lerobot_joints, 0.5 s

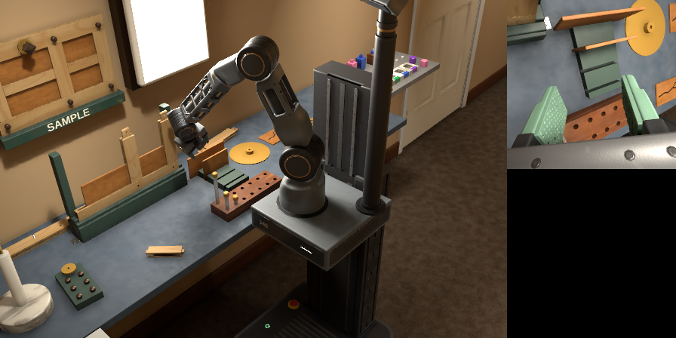R joints 63 16 122 -51 48 61, 141 -396 1018, -47 -34 -81, -87 3 49, 60. Torso joints 542. Base. Camera 1063 882 1964, -56 -61 -56, -71 70 -5
{"j1.pos": 62.8, "j2.pos": 16.0, "j3.pos": 122.3, "j4.pos": -50.7, "j5.pos": 48.4, "j6.pos": 60.9, "grip.pos": 64, "t1.pos": 542.2, "forward.pos": 0.0, "left.pos": 0.0, "turn_left.pos": 0.0}

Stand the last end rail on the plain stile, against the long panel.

{"j1.pos": 74.0, "j2.pos": 19.1, "j3.pos": 122.7, "j4.pos": -59.5, "j5.pos": 42.0, "j6.pos": 38.7, "grip.pos": 64, "t1.pos": 542.2, "forward.pos": 0.1, "left.pos": 0.0, "turn_left.pos": 0.0}
